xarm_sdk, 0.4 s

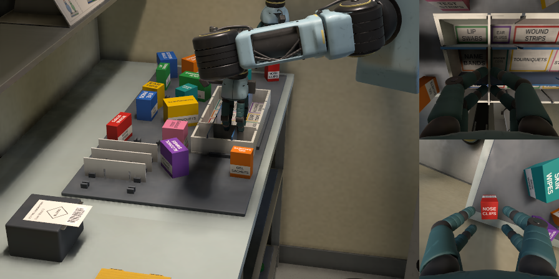R 552 -340 114, 1 0 -100, 72 69 1, 44, tips 19 -30 131, 19 30 131, -19 31 131, -19 -31 131. L 414 118 65, 0 1 -100, 35 -94 -1, 2, tips 19 9 131, 19 -9 131, -19 -9 131, -19 9 131. Base. Camera -385 1480 810, 48 -75 -45, -84 -54 0
right.set_servo_cartesian([552.0, -340.1, 113.6, 179.7, 0.2, 133.6])
right.set_gripper_position(338)
right.move_thumb(18.6, -30.4, 131.0)
right.move_index(18.6, 30.2, 131.4)
right.move_middle(-18.6, 30.7, 130.9)
right.move_ring(-18.6, -31.1, 131.2)
left.set_servo_cartesian([414.5, 118.2, 65.0, -179.2, -0.1, 20.6])
left.set_gripper_position(13)
left.move_thumb(18.6, 8.8, 130.5)
left.move_index(18.6, -9.2, 130.9)
left.move_middle(-18.6, -9.1, 130.7)
left.move_ring(-18.6, 9.1, 130.6)
base.move(0.0, 0.0, 0.0)

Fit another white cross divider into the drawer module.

right.set_servo_cartesian([552.1, -340.3, 113.7, 179.7, 0.2, 133.6])
right.set_gripper_position(345)
right.move_thumb(18.7, -31.5, 130.6)
right.move_index(18.6, 30.6, 131.4)
right.move_middle(-18.6, 31.5, 130.9)
right.move_ring(-18.6, -31.8, 130.5)
left.set_servo_cartesian([427.1, 139.8, 108.7, -179.3, -0.1, 20.6])
left.set_gripper_position(76)
left.move_thumb(18.6, 12.8, 130.5)
left.move_index(18.6, -13.2, 130.8)
left.move_middle(-18.6, -13.0, 130.7)
left.move_ring(-18.6, 12.2, 130.5)
